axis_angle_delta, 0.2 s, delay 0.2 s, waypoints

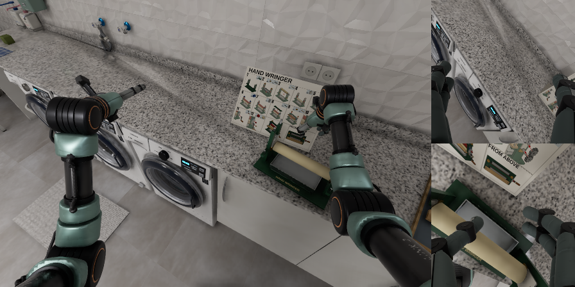R 683 -377 194, 32 -15 -94, 8 -98 18, 50, tips 0 -34 145, 12 33 146, -12 33 147. L 633 287 384, 87 7 -49, 29 -87 40, 126, tips 0 75 145, 12 -74 147, -12 -74 147. Base. Head 0 49. Camera 133 0 757, 66 0 -75, 0 -100 0

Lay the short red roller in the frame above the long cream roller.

right position: -1.9 -2.3 -3.4; rotation: -0.18 0.44 0.88 7.8; gripper: 5.1; thumb: 0.0 0.0 0.0; index: 0.0 0.0 0.0; middle: 0.0 0.0 0.0
left position: 0.0 -0.1 0.0
base: 0.0 0.0 0.0
head: -0.1 0.0
